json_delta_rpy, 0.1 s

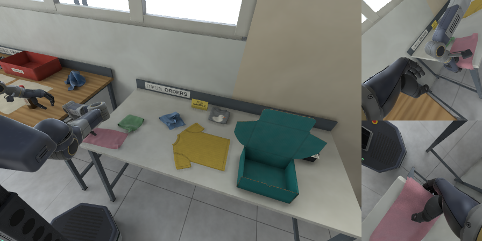R 461 -38 -11, -13 -79 -60, 10 60 -80, 75, tips 15 1 125, 21 91 126, 4 92 126, -12 92 122, -28 94 107. L 480 190 211, 16 -19 -97, -65 72 -24, 28, tips 15 -25 124, 21 -68 125, 4 -68 125, -12 -69 122, -27 -70 110. Base. Camera -324 -709 923, 75 7 -66, 13 -99 4

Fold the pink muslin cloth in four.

{"right": {"position": {"x": 0.0, "y": 0.4, "z": 1.7}, "grip": 0.78}}
